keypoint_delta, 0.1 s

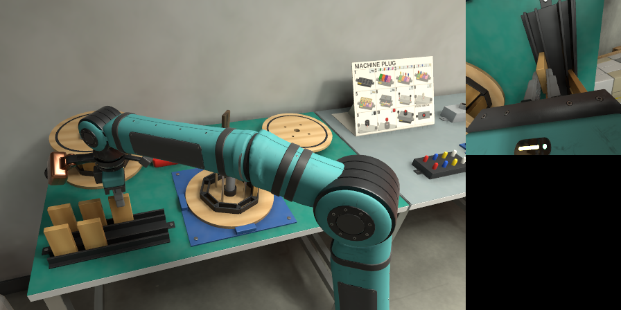R -272 626 621, 0 100 0, 29 0 -96, 13. Camera 728, 3 60 80, 100 -5 0

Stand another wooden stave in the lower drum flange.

R501487500503499488495499513
